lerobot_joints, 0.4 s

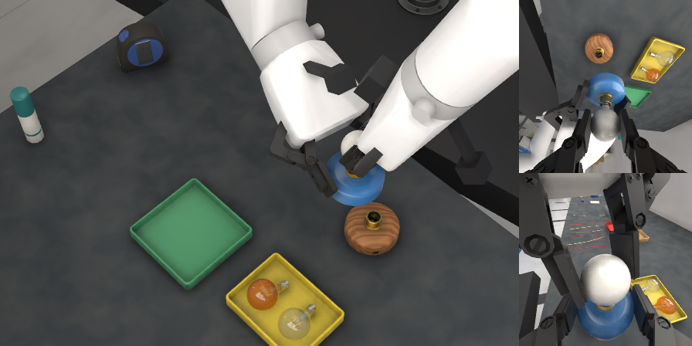R joints 67 6 -13 130 151 26 -157, 381 152 143, 35 85 -38, 92 -38 0, 69. L joints 35 -31 -17 143 13 58 109, 382 169 201, 4 -37 -93, 100 9 0, 38. Camera 895 402 969, -45 -33 -83, -59 81 -1
{"right_j1.pos": 67.1, "right_j2.pos": 5.8, "right_j3.pos": -12.7, "right_j4.pos": 130.2, "right_j5.pos": 150.5, "right_j6.pos": 26.1, "right_j7.pos": -156.9, "right_grip.pos": 77, "left_j1.pos": 35.1, "left_j2.pos": -31.4, "left_j3.pos": -17.2, "left_j4.pos": 143.5, "left_j5.pos": 13.0, "left_j6.pos": 57.8, "left_j7.pos": 108.9, "left_grip.pos": 43}

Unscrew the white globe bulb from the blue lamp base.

{"right_j1.pos": 67.2, "right_j2.pos": 5.7, "right_j3.pos": -12.6, "right_j4.pos": 130.1, "right_j5.pos": 150.9, "right_j6.pos": 25.9, "right_j7.pos": -157.1, "right_grip.pos": 65, "left_j1.pos": 24.6, "left_j2.pos": -39.4, "left_j3.pos": -2.0, "left_j4.pos": 152.3, "left_j5.pos": 11.4, "left_j6.pos": 47.7, "left_j7.pos": 147.1, "left_grip.pos": 38}
